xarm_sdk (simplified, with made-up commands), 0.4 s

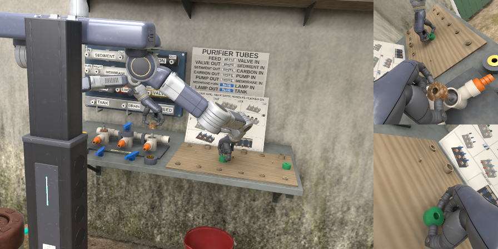R 476 -487 18, 0 0 -100, 86 51 0, 19, tips 16 22 106, 17 69 107, 6 43 71, -10 40 63, -21 39 57. L 493 -131 130, 0 0 -100, -1 100 0, 19, tips 17 -23 107, 17 -70 108, 6 -45 63, -10 -43 56, -22 -42 51. Base. Camera -1054 -605 582, 95 19 -26, 21 -97 7
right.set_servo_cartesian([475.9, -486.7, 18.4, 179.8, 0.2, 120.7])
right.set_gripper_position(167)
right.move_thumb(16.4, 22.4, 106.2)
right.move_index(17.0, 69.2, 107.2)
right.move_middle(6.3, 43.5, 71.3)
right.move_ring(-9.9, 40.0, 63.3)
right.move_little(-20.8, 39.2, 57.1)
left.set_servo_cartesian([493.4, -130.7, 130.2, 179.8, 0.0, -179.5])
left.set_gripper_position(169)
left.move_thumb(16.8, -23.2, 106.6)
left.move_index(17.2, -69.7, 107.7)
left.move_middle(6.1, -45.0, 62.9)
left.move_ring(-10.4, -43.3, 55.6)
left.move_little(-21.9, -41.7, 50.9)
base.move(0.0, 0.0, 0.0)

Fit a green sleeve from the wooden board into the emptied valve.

right.set_servo_cartesian([475.9, -481.8, 76.8, 179.8, 0.2, 123.2])
right.set_gripper_position(32)
right.move_thumb(17.4, 28.0, 104.4)
right.move_index(18.1, 62.2, 105.2)
right.move_middle(6.3, 43.5, 66.3)
right.move_ring(-9.8, 40.0, 58.5)
right.move_little(-20.5, 39.5, 53.4)
left.set_servo_cartesian([492.2, -94.5, 156.9, 179.8, 0.0, -179.5])
left.set_gripper_position(33)
left.move_thumb(17.6, -29.2, 105.1)
left.move_index(17.9, -64.2, 106.2)
left.move_middle(6.1, -45.1, 62.9)
left.move_ring(-10.6, -43.7, 55.3)
left.move_little(-21.2, -40.8, 51.9)
